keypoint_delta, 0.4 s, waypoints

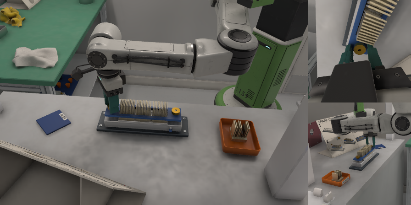R -113 526 600, 0 100 0, 45 0 -89, 35. Base. Camera 608, 3 65 76, 100 -4 0

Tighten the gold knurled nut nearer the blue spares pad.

R500495500497500505502500494 B500500500
